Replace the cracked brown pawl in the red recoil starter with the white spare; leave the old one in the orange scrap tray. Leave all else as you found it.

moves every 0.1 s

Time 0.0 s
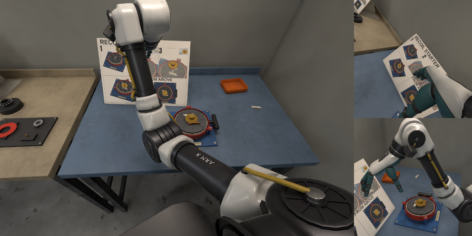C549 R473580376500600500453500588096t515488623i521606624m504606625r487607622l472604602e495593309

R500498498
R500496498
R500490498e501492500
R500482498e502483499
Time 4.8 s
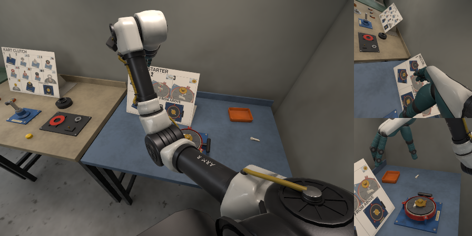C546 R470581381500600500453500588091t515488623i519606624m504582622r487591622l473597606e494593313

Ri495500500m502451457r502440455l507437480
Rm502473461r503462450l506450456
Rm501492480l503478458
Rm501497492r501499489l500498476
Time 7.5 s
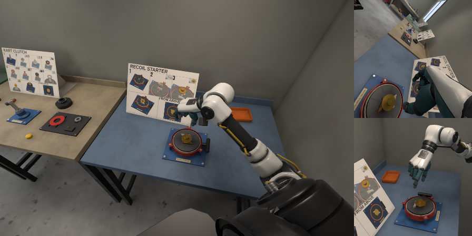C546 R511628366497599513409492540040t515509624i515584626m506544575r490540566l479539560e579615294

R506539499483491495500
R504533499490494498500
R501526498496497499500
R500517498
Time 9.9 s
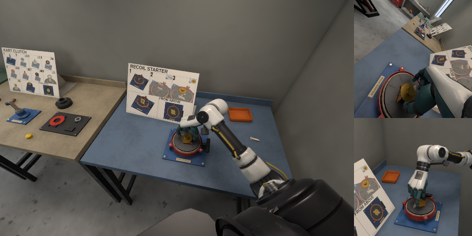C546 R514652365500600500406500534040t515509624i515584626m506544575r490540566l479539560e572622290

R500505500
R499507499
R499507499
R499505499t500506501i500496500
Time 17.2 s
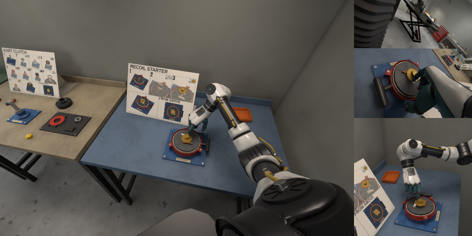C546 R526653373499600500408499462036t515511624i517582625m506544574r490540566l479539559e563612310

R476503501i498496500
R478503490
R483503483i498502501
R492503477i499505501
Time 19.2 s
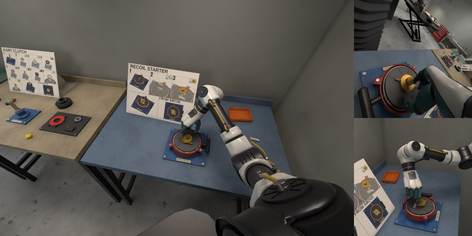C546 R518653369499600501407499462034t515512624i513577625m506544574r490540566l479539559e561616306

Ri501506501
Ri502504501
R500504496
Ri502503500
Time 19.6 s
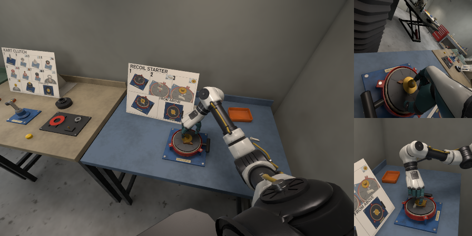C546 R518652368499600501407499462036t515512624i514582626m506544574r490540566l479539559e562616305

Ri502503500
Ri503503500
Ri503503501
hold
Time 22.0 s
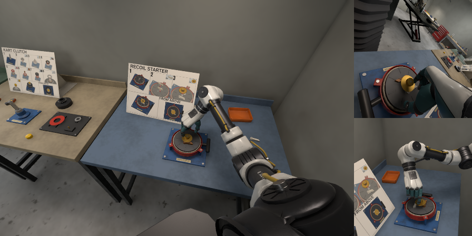C546 R518652369499600500407499462035t515512624i513581625m506544574r490540566l479539559e562616306

R502497490500503499500t501506500i502493501
R493495493500518499500t500502500i502497500
R485494493500535499500t500506499i502492499m500500499r500500499l500500499
R487495493500546499500t501509499i502490498m500500497r500500497l500500497
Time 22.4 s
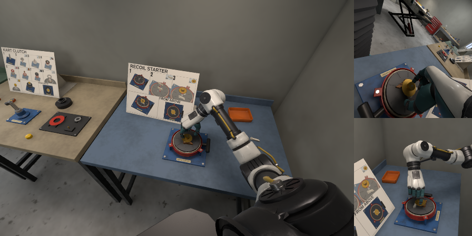C546 R516651365500600500401500484030t515515624i515578625m506544574r490540566l479539559e567618300

R493497495500549500500t501515498i502486498l501500497
R498498498500549501500t500502501i500498501m500500502r500500501l500500501
R499499499501548501500t499500501i499500501
R498499499501548500500t499499501i499501501m500500502
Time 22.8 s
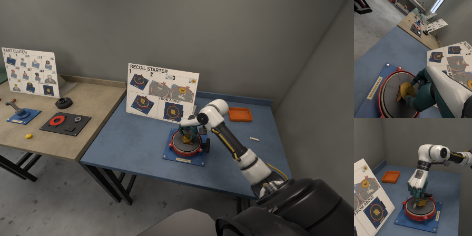C546 R514651365500600500413500549019t515523624i516570625m506544574r490540565l479539559e572623288

R498499499500548500500t500508498i500492498m500500498r500501498l500501499
R498499500500549500500t500501500i500501500m500500501r500500501l500500501
R499500499500548500500i499502501m500500501r500500501
R499499499500549499500t500496501
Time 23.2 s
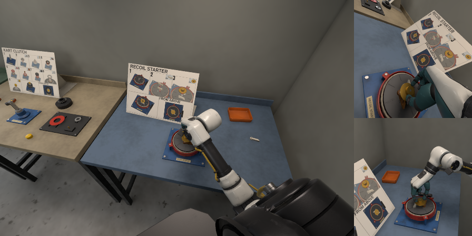C546 R514651365499600501461499592016t515526624i515569625m506543574r490540566l478539560e555633276

R499500499499548499500
R498500499499549499500t500499500
R498500499499546499500t500505500i500493499
R498500499500530499500
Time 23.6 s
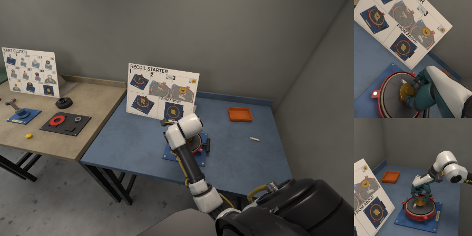C546 R515651365499600501525500597017t515525624i515569626m506543574r490540566l478539560e532635272

R499502500i500493500
Rt500501500i501496500
Rt500503499i500498499l501500499
R499499499t501509498i501494498m500500498r500500498l501500498
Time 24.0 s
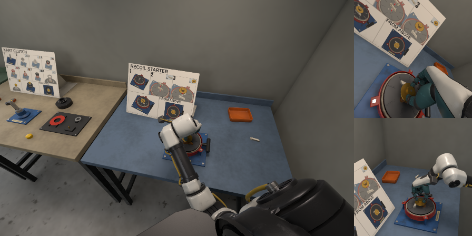C546 R515651365500600501535499594012t515527624i515564625m506544574r490540566l479539560e529635272

Rt501514496i502489496m500500497r500500497l501500497
Rt501514496i502488496
Rt501514496i502487496m500500497r500500497l501500497
Rm500500497r500500497
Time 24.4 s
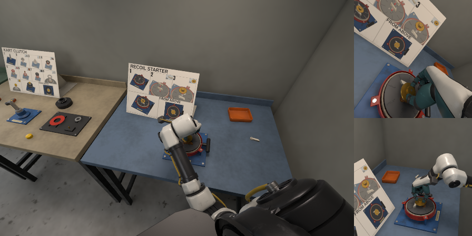C546 R515651365500600501535500594009t516529624i516563625m506544571r490540562l479539556e528635272

Rm500500497l500500498
Rm500500497r500500497l500500498
R499499499500494500500
R499499499500484500500m500500497r500501497l500501498
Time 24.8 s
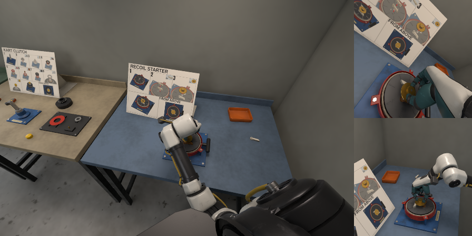C546 R515652365500600500530500595009t516529624i515563625m507544567r491540559l479539554e529635272

R500499500500470500500
R500499500500456500500m500500497l500501498
R499498500500447500500m500500497r499501498
R499499499500445500500
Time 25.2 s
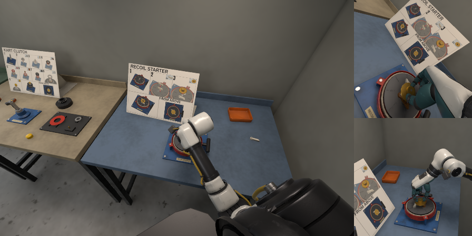C546 R515651366500600500471500596010t516529624i515563625m507544564r490541557l479540552e547635274

R499499499500446500500
R499499499500445500500t499514496m500501499r500502499l500501499
R499499499499445500500
R500499499499443500500
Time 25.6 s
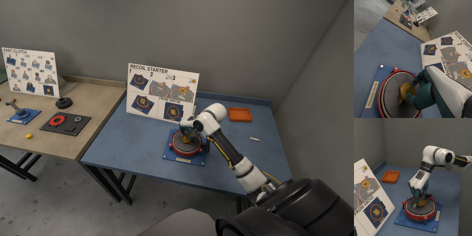C546 R514652365501600500414501551010t516529624i515563625m507545562r490543556l478541551e569625285

R500499499499443500500
R500499500499443501500
R500498500499446501500
R499498500500454501500
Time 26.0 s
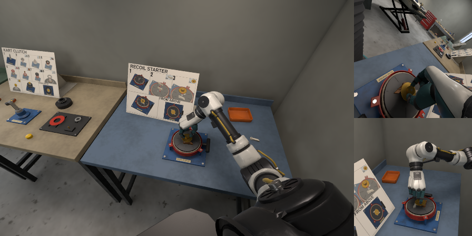C546 R514651365500600500402500479010t515530624i515564625m507545562r490543556l478541551e567619299

R499497499500466500500
R500495499500482499500
R500495499
R500496499
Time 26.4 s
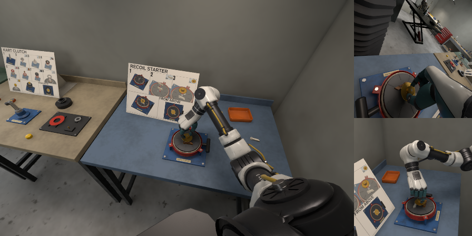C546 R514651365500600501410500457010t515530624i515564625m507545562r490543556l478541551e559618305

hold
R500497499500500500500
hold
hold
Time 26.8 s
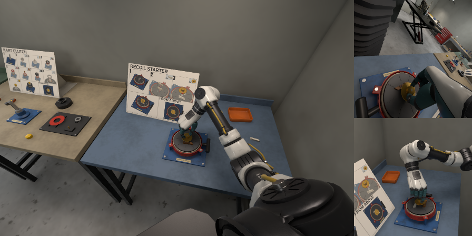C546 R514650365500600500410500457010t514530624i515564625m507545562r490543556l478541551e559617305

Rt502512497l500501500
hold
hold
hold
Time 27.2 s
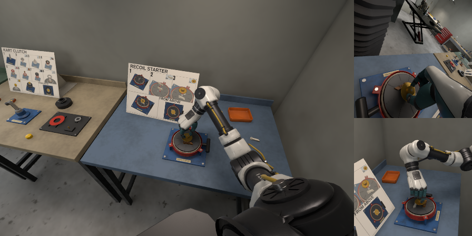C546 R514650365500600500410500457010t515529624i515563625m507545562r490543556l478542551e559617305

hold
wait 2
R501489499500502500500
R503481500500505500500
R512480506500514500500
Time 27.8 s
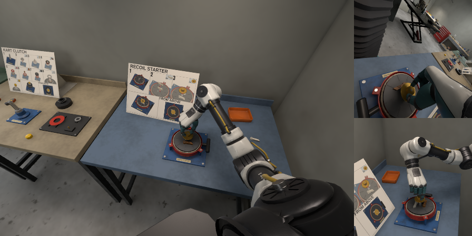C546 R515646365500600500408500462010t515529624i515563625m507545562r490543556l478542551e561616305

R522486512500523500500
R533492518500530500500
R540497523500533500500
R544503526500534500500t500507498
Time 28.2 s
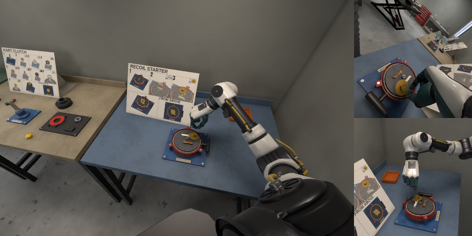C546 R529644374500600500400500502000t516540621i517552622m507545562r490543556l478542551e577610303

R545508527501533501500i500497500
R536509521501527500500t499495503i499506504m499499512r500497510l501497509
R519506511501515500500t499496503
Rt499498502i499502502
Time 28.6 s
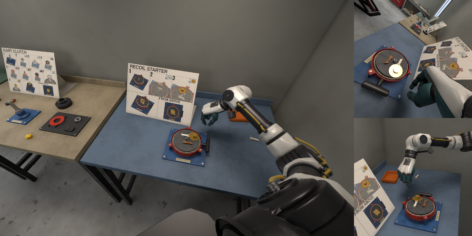C546 R540647381500600500405500532000t515536624i516557625m506543573r490540564l479539559e588603300

Rt500503501i500497501r500500503
Rt500504500i500495500
R497496498500500500500t500491500i499508499
R491490493t500481500i499519500
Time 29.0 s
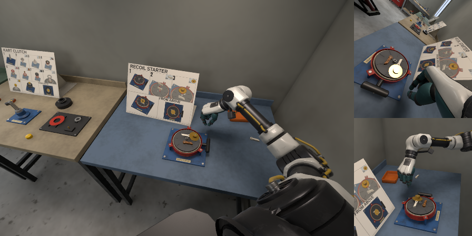C546 R540647381500600500405500532001t515535624i516558625m506544574r490540566l479539560e589603300

R482483486i499519500
R472479479
R466481475
R467491476t500499500
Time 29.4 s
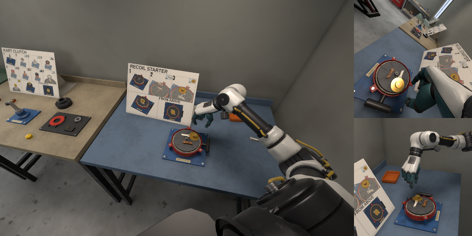C546 R529640373500600501405500532024t515520624i515574626m506544574r490540566l479539560e590603298

R474502481
R485511489
R494513496
hold
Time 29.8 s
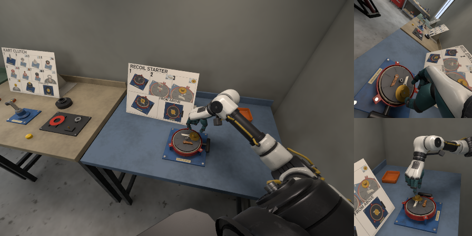C546 R524644369500600500405500532024t515520624i515574626m506544574r490540566l479539560e586609295

R499502500
hold
hold
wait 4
R499499500
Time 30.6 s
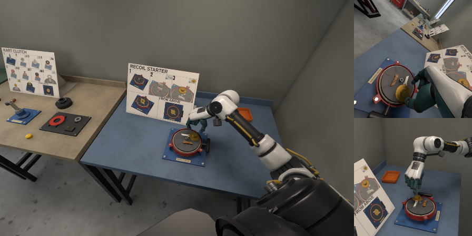C546 R524644369500600500405500532024t515520624i515574626m506544574r490540566l479539560e585610295

hold
hold
hold
R500503498502500505500t500503500i500497500
R501507497505500511500t500507499i500492499m500500499r500500499l500500499
